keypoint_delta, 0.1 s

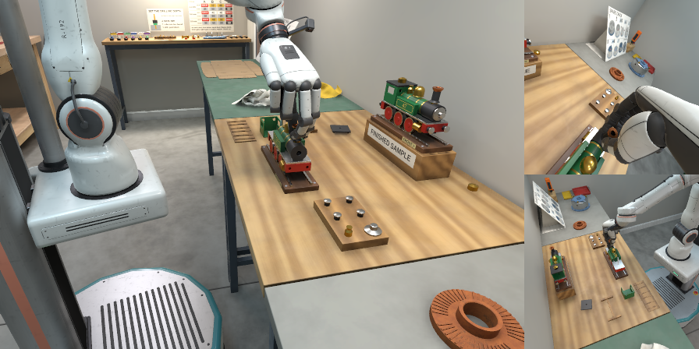R 81 274 712, 1 100 1, 41 0 -91, 5, tips 21 54 176, 34 80 178, 8 80 177, -15 61 80, -31 59 73. Base. Camera 1260, 0 48 88, 100 -1 0

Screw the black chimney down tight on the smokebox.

R504500501508499495487499501t503513496i498492497m500496499r500500500l501500500 B500500500
